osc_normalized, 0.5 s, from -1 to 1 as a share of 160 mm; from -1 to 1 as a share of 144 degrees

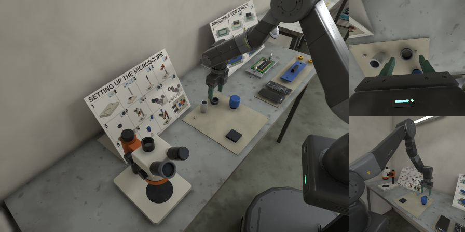R 561 -281 844, 0 0 -100, -40 -92 0, 66. Base. Camera 443 575 1564, 25 -65 -72, -94 -33 -3

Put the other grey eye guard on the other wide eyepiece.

[-0.001, 0.013, -0.001, 0.000, 0.000, 0.000, -0.20, 0.000, 0.000, 0.000]
